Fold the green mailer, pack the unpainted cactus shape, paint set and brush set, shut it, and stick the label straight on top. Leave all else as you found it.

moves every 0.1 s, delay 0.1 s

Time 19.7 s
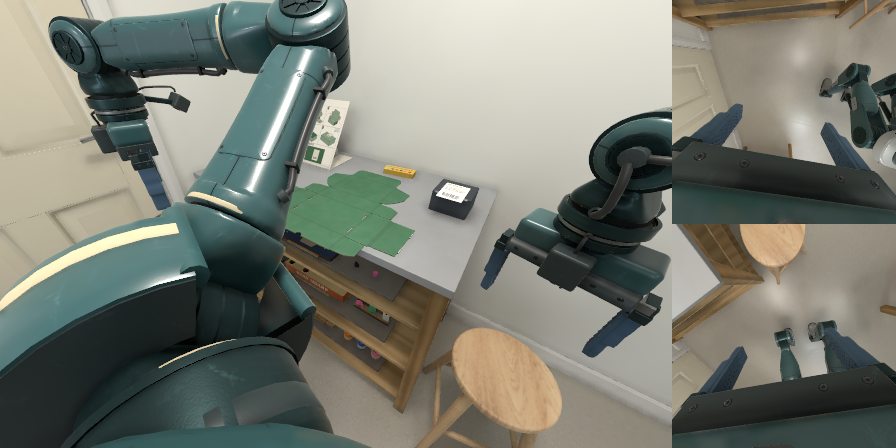C535 R567574301500600499557499418110e597523233 L423556355500600500557500418110e496500340 E554535

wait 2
B501503501
B502507502
B502510504
B502513505
B503516505
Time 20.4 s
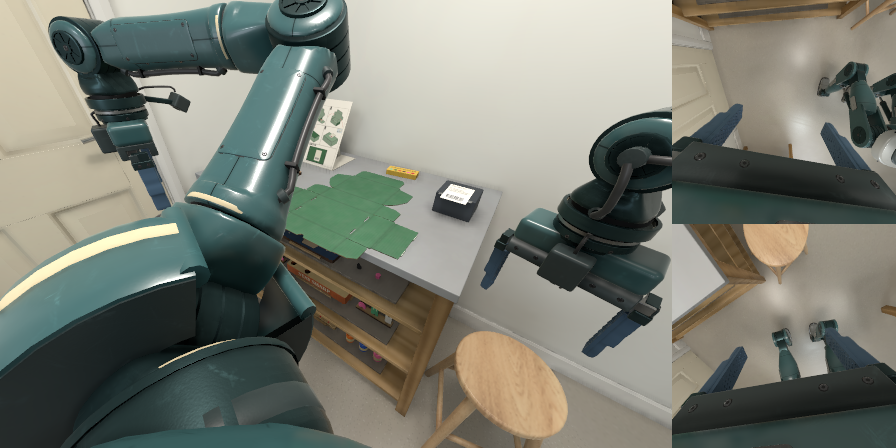C535 R567574301500600499557499418110e597523232 L423556355500600500557500418110e496500340 E554535

B505519506
B505522507
B505524509
B506527509
B507529510
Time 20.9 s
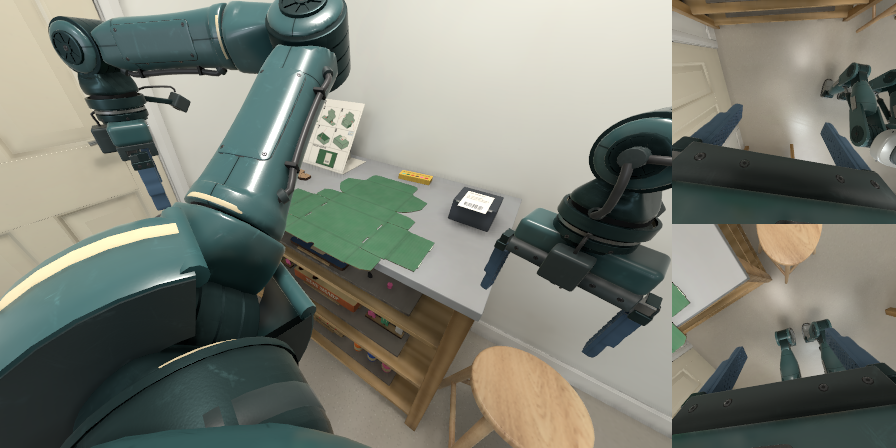C535 R567574301500600499557499418110e598523231 L423556355500600500557500418110e497500339 E554535

B507532511
B507533512
B507535512
B508536512
B508538513
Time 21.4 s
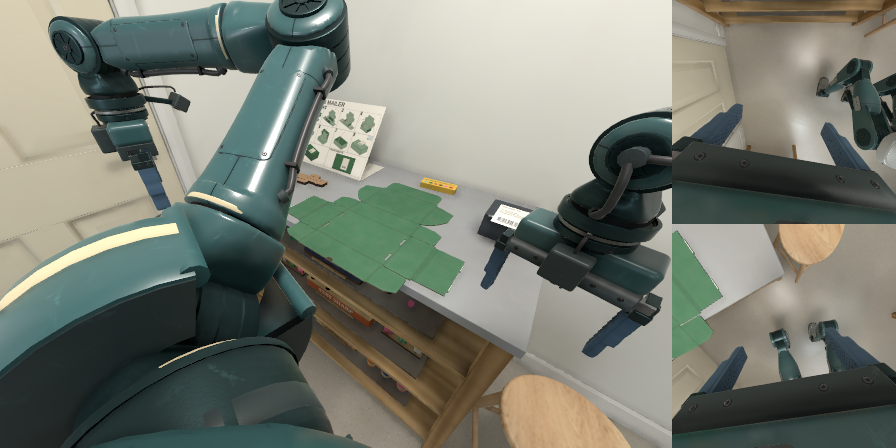C535 R567574301500600499557499418110e598523230 L423556355500600500557500418110e497500338 E554535

B509539514
B509540514
B509540513
B508540513
B508541514
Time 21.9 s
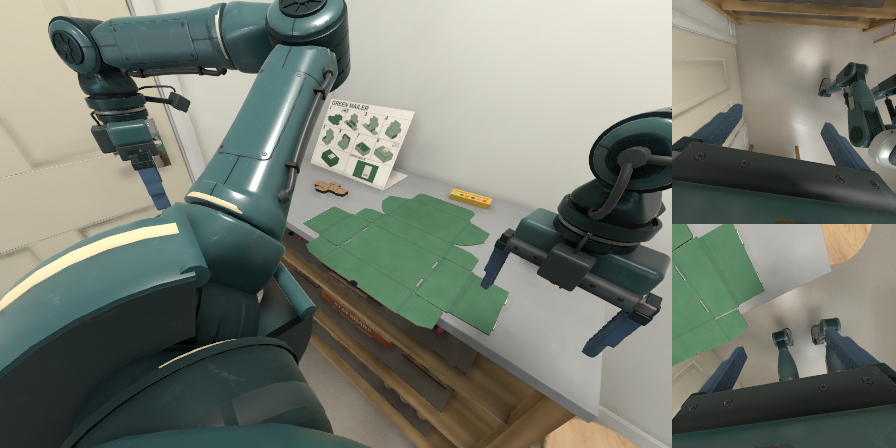C535 R567574301500600499557499418110e598523230 L423556355500600500557500418110e497500338 E554535

B508540514
B509540514
B509539514
B508538513
B508536512
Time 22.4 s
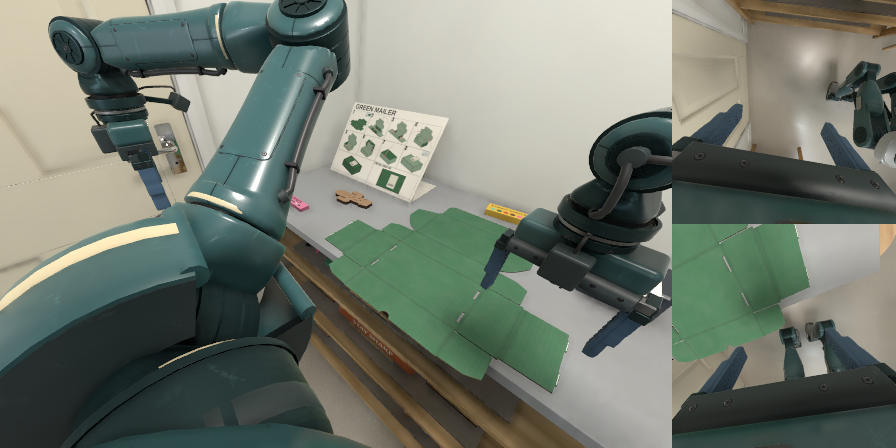C535 R567574301500600499557499418110e598523230 L423556355500600500557500418110e497500338 E554535

B508535512
B507533512
B506531511
B506529510
B506527509
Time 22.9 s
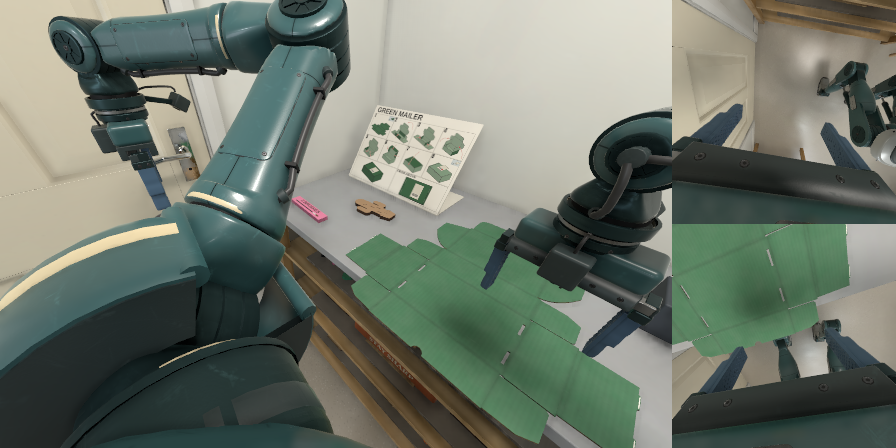C535 R567574301500600499557499418110e597523232 L423556355500600500557500418110e496500340 E554535

B506524508
B505521507
B504518506
B503515505
B503512504
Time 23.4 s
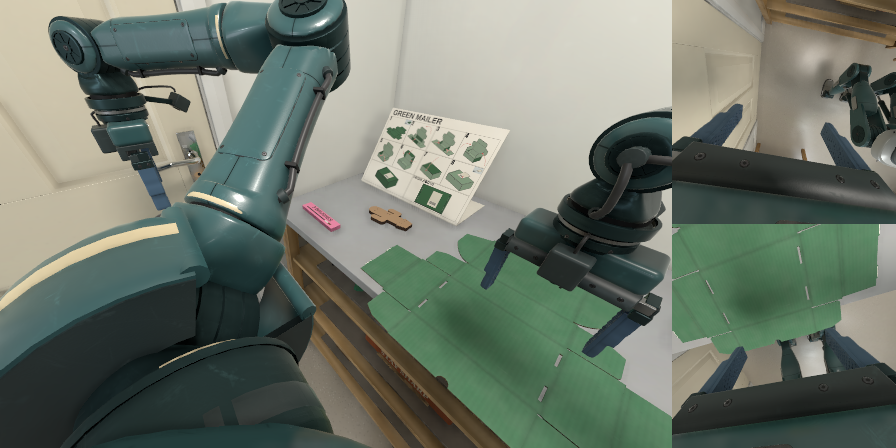C535 R567574301500600499557499418110e598523232 L423556355500600500557500418110e497500339 E554535

B502509503
B501506502
hold
hold
hold
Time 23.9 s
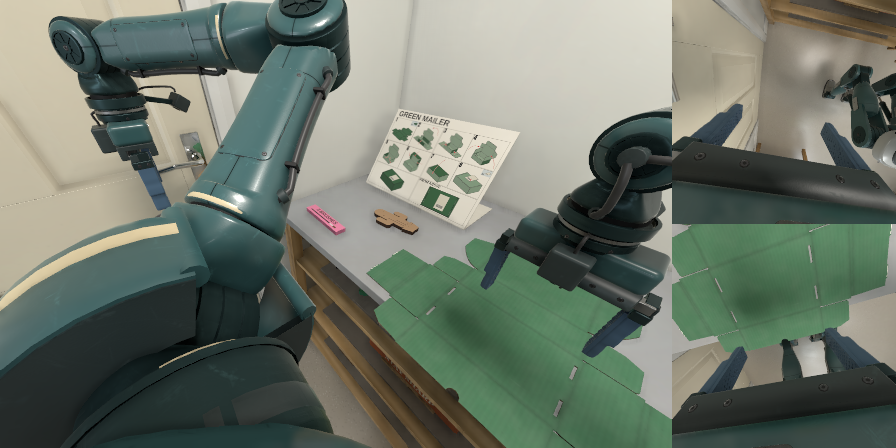C535 R567574301500600499557499418110e597523232 L423556355500600500557500418110e496500340 E554535

E495501
E475506
E444513
E409521
E381527
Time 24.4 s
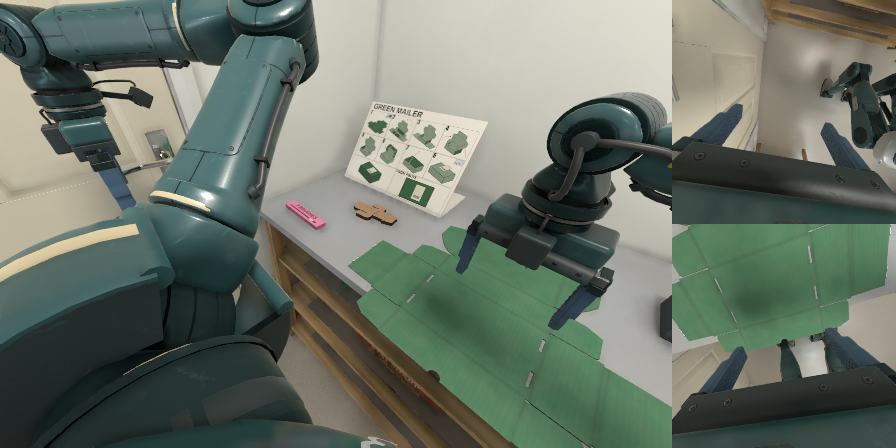C536 R558573309500600499568499426110e596522245 L407556344500600500567500426110e482500339 E546537

E367531
E370530
E388526
E419519
hold
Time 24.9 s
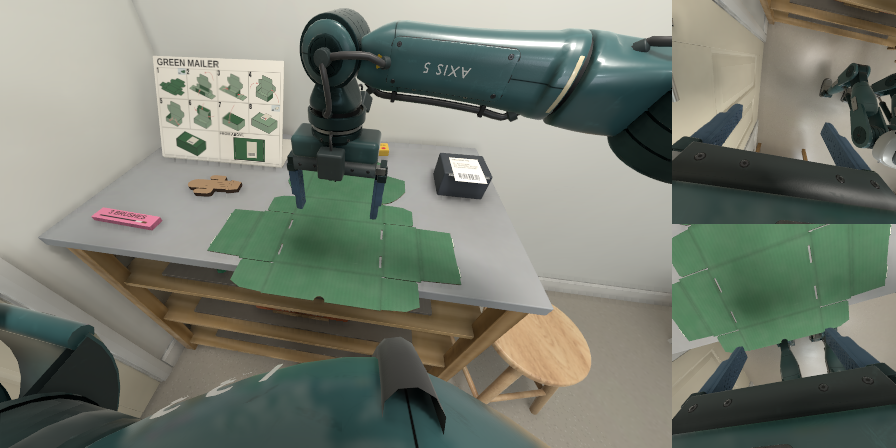C545 R498570329501600500598499482110e568519301 L358553265500600500598500482110e420497306 E509546

hold
hold
hold
hold
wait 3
L498501502500502501500
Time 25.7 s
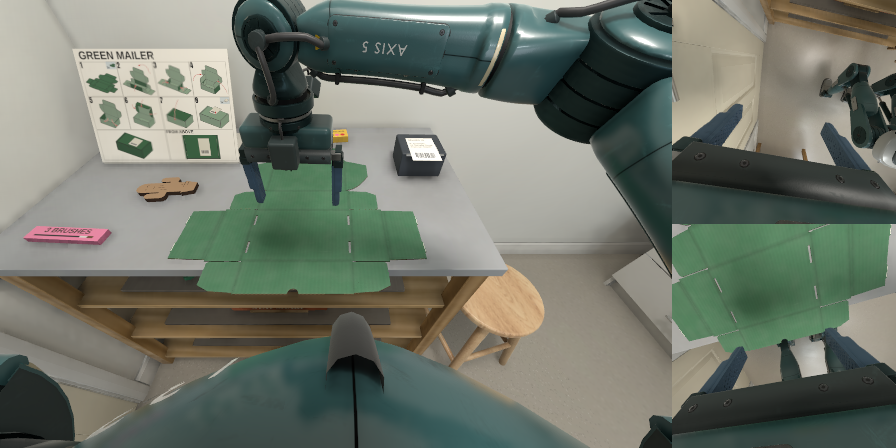C547 R488570328501600500600499493110e560519308 L355552249500600500600500493110e413497297 E503547

L494503507500504504500
L489506512501507507500
L485507518501510509500e511497503
L482508523500512511500e515496504
L479509530500515514500e518496506
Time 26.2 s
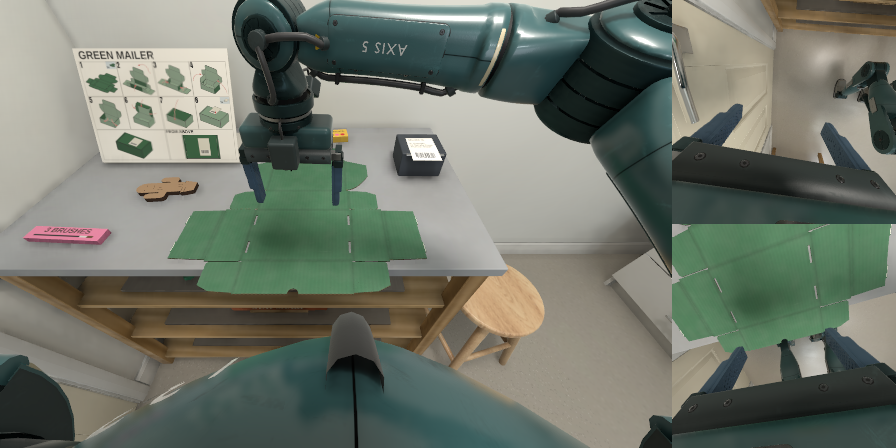C547 R488570328501600500600499493110e560519308 L350555255490599502598511481110e415496298 E503547

L478509536500516517500e521497507
L478508541500516519500e524497507
L480507546499517520500e527497507
L483505549498516521500e529497507
L488503550497515522500e532498507
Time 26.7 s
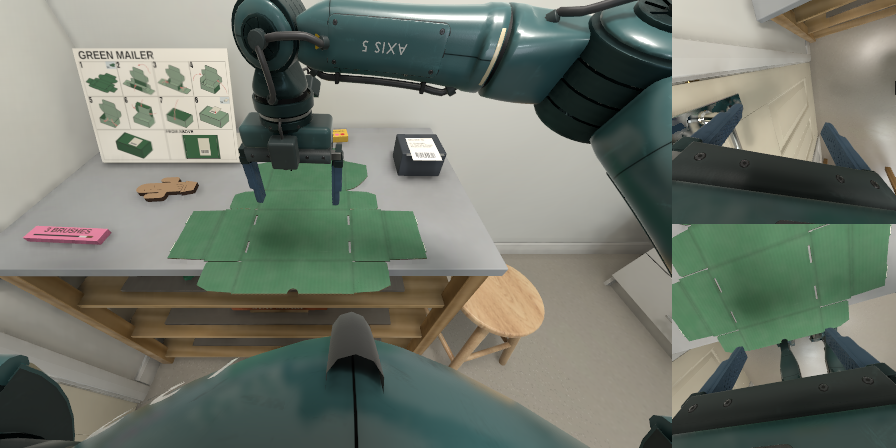C547 R488570328501600500600499493110e560519308 L339559277460591509579540454110e427494301 E503547

L494502549496513522500e534500506
L499501545493511522500e535502505
L502501539490509522500e535504505
L505501531486507522500e532507505
L507500523482505521500e530510506
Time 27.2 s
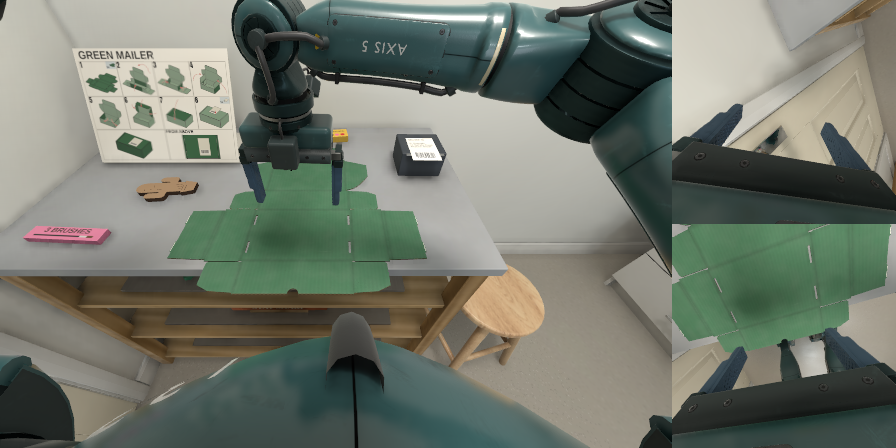C547 R488570328501600500600499493110e560519308 L338561300429569511547558433110e444495304 E503547

L508499517479503520500e527514507
L508499513476502519500e524518508
L508499509475502518500e521520508
L509497507475501517500e518522508
L512499503473499516500e516522507
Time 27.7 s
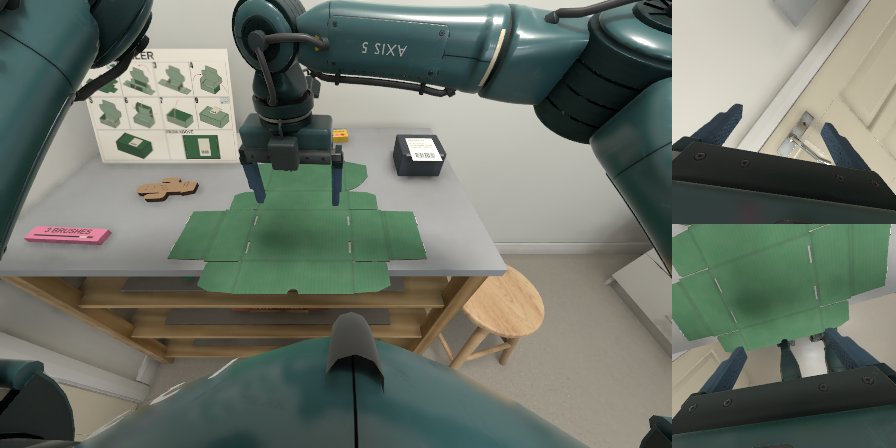C547 R488570328501600500600499493110e560519308 L342560308409541493524539411110e458503308 E503547

L514499504475499515500e514520506
L514499504477498513500e512520506
L515499502479497511500
L515500501482497509500
L514501500485497508500
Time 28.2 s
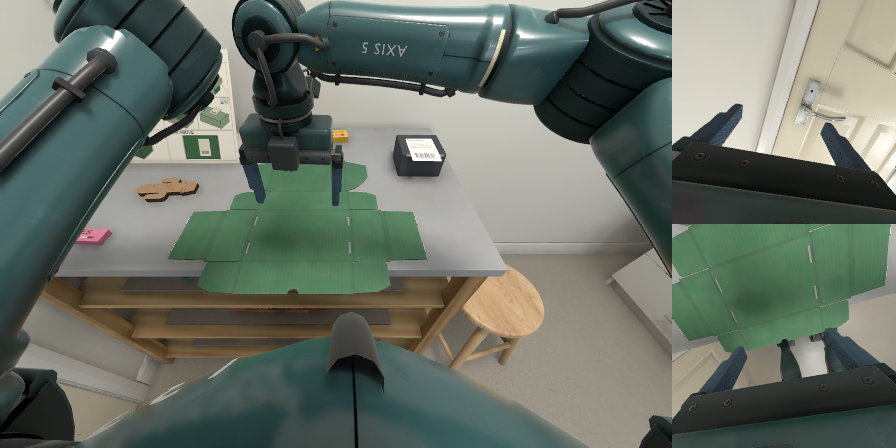C547 R488570328501600500600499493110e560519308 L350561309403511478522503403110e466514311 E503547

L513501500488497506500
L510501500490498505500
L507500500494499503500
L504501500497499502500
hold
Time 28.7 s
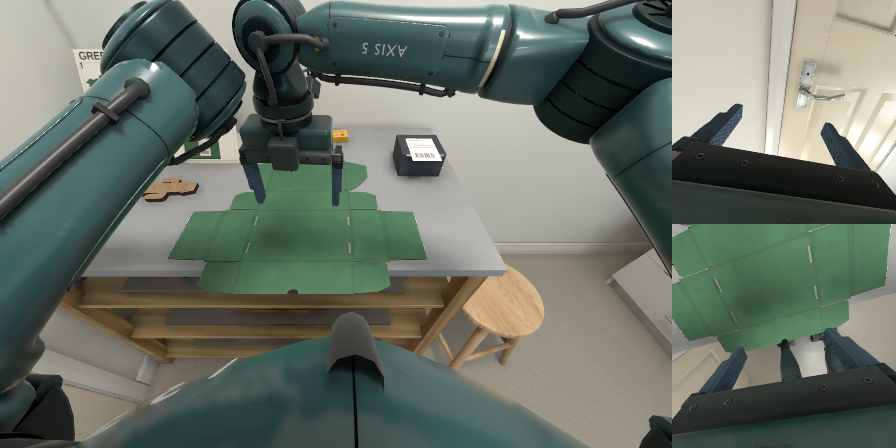C547 R488570328501600500600499493110e560519308 L356561309403497474526488404110e469520312 E503547

hold
hold
L503497526489510503500e501503500
L507494552479520507500e502504500
L510494565475524509500e498503501
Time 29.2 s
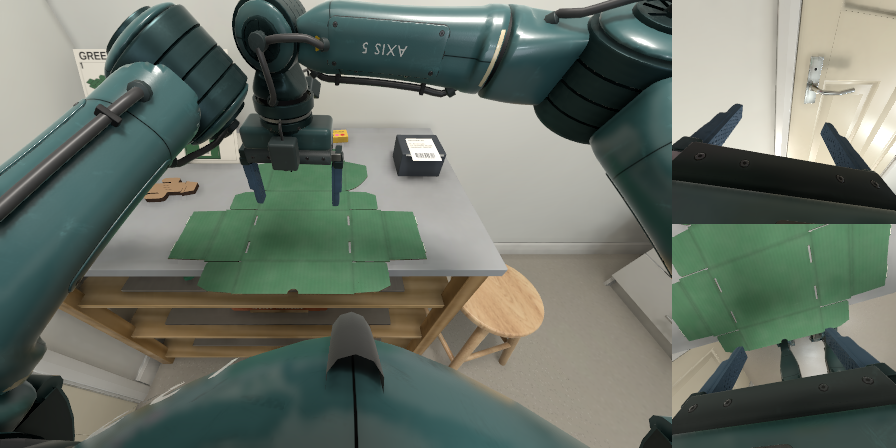C546 R488570328501600500600499493110e560519308 L357560316402492483518478404110e470520312 E503547

L510495566475525509500e495501502
L510496565475525509500e497504502
L511497565474525509500e495503502
L512497564474525510500e496503502
L513498564474525509500e495506503
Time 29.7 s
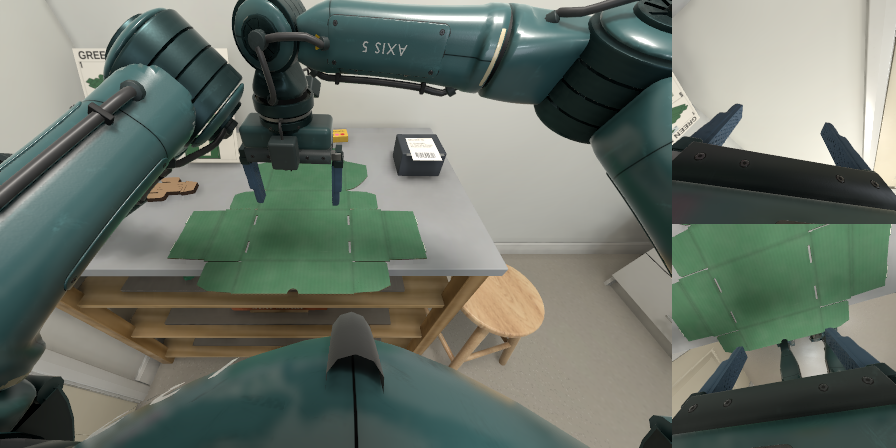C547 R488570328501600500600499493110e560519308 L363557350409479535485438423110e468521313 E503547

L513499563474525509500e495505503
L514500563474525509500e490501503
L514500562474525509500e488500503
L514501562474525509500e482498504
L514502561474525509500e475491503
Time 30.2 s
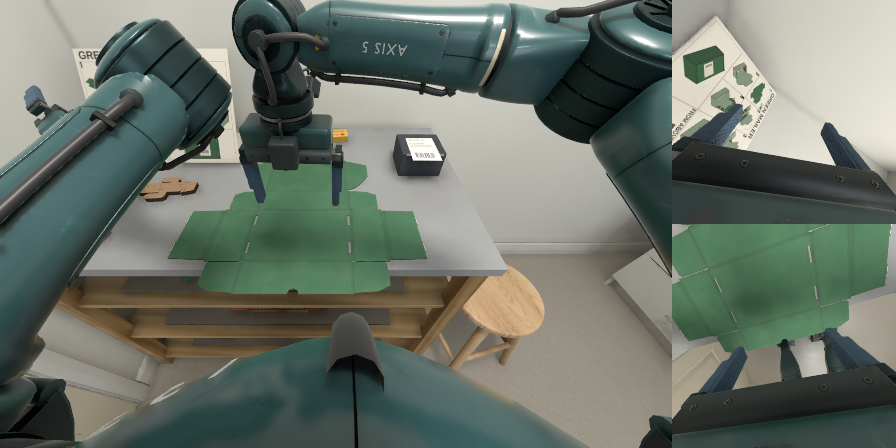C547 R488570328501600500600499493110e560519308 L370557380434490575474410465110e464523314 E503547

L513502555476523508500e469487502
L507501534485515505500
L502500512494506502500
hold
hold
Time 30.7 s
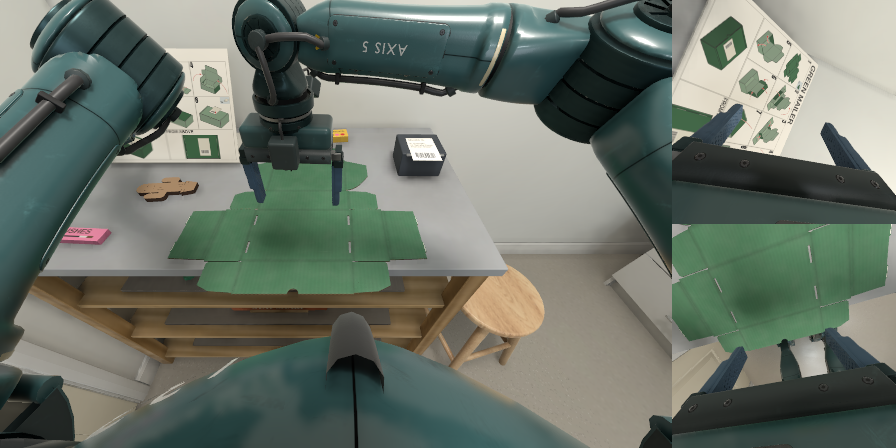C547 R488570328501600500600499493110e560519308 L376558402461511591480402503110e454520315 E503547

hold
hold
L499499499
hold
L499500500
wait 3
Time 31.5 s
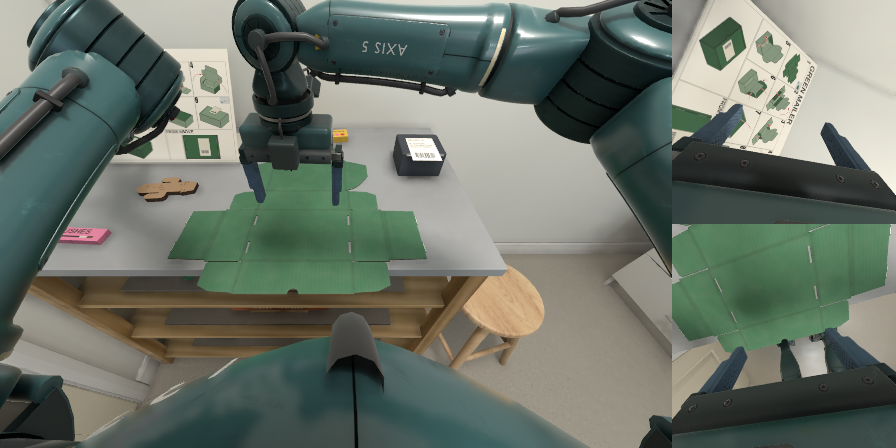C547 R488570328501600500600499493110e560519308 L375558402461511591480402503110e453519315 E503547

Le504505501
Le509513502
Le511519503
Le511522503
Le510520502
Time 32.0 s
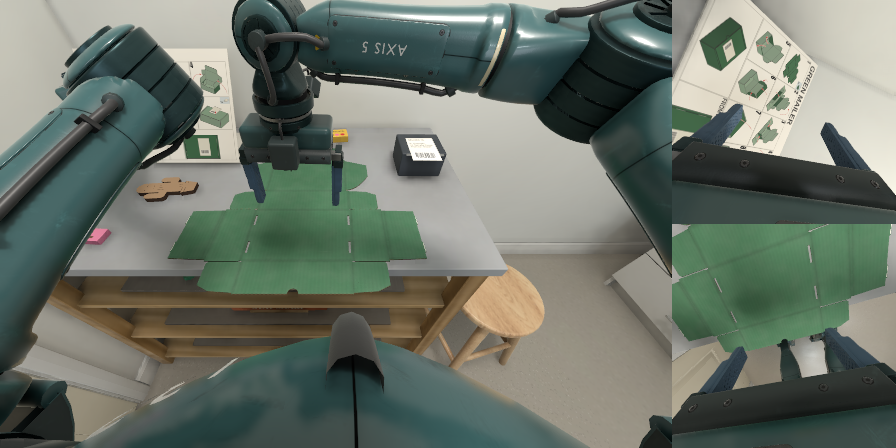C547 R488570328501600500600499493110e560519308 L375558402461511591480402503110e456524316 E503547

hold
hold
hold
hold
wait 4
R513518509511499500490
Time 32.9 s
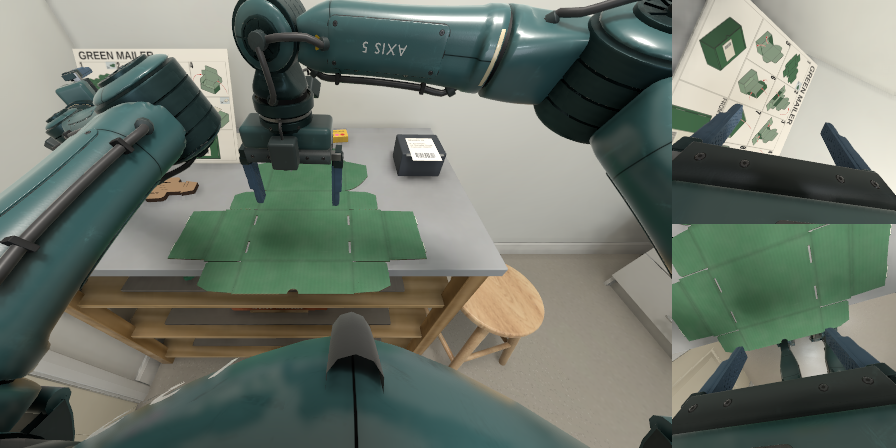C547 R488570328501600500600499493110e560519308 L375558402461511591480402503110e459529317 E503547

R527536518523498499500
R534544521528498499500
R533542521528498500500
R532541521528497500500
R530538519526497499500
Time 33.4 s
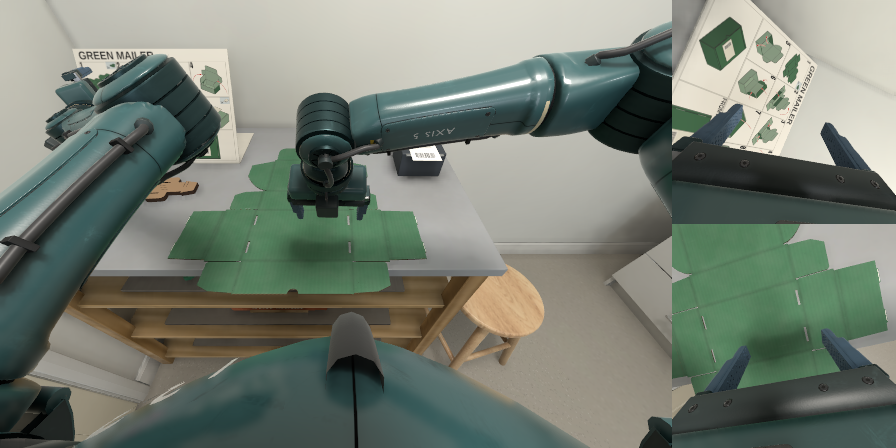C547 R502589337501591541600500496100e573521307 L375558402461511591480402503110e459529317 E503547

R518523511516498499500
hold
R500500501501500500500
hold
Le502504500
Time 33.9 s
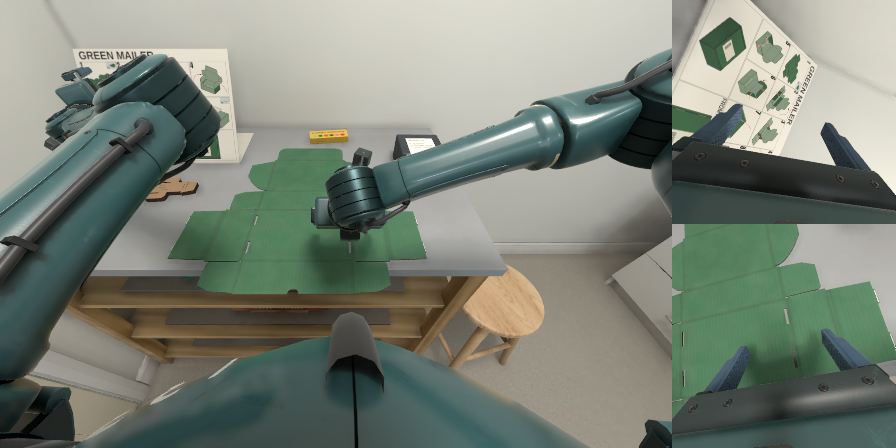C547 R509597341501582558600500499100e578525307 L375558402461511591480402503110e459529317 E503547

Le506517501
Le509529501
Re500499500 Le510538500
Le507542498
Le503540497
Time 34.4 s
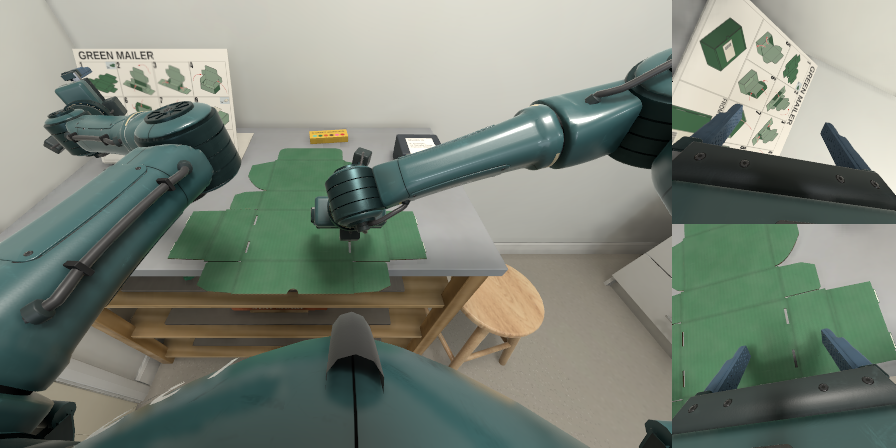C547 R508597341501582557600500499100e578525307 L375558402461511591480402503110e462539317 E503547

Le500540495
Le497539494
L500500500e494539492
Le490538491
Le487536490
